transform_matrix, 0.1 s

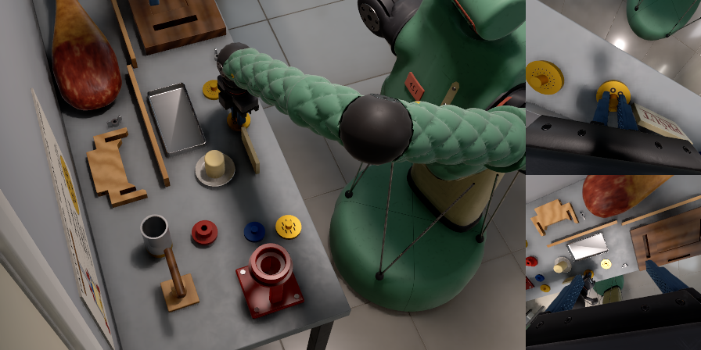R 595 -497 345, 0 0 -100, -34 -94 0, 110. L 515 -271 30, 0 0 -100, 0 100 0, 15. Camera 1048 578 1439, -30 -41 -86, -82 57 1
right matrix: 0.941 -0.338 -0.001 0.595 -0.338 -0.941 0.003 -0.497 -0.002 -0.002 -1.000 0.345; gripper: 0.110
left matrix: -1.000 -0.001 -0.002 0.515 -0.001 1.000 0.002 -0.271 0.002 0.002 -1.000 0.030; gripper: 0.015

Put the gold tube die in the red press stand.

right matrix: 0.941 -0.338 -0.001 0.595 -0.338 -0.941 0.003 -0.496 -0.002 -0.002 -1.000 0.345
left matrix: -1.000 -0.001 -0.001 0.519 -0.001 1.000 0.001 -0.263 0.001 0.001 -1.000 0.071; gripper: 0.000
